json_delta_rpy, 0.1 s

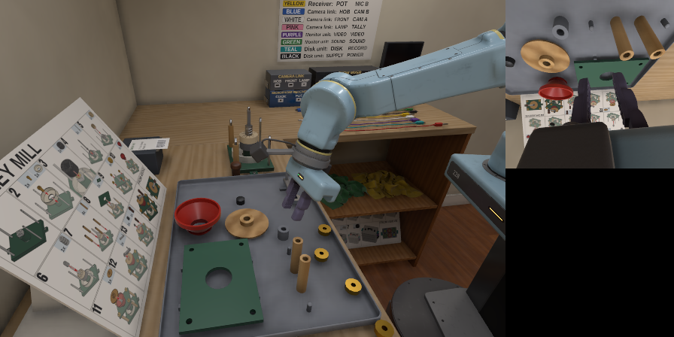R 679 279 126, 29 15 -94, -45 89 0, 27. Camera 710 713 451, 8 -86 -50, -100 -9 0

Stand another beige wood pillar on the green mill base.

{"arm": {"position": {"x": -8.1, "y": 16.9, "z": -0.7}, "rotation": {"roll": -0.5, "pitch": 0.5, "yaw": 0.0}}}
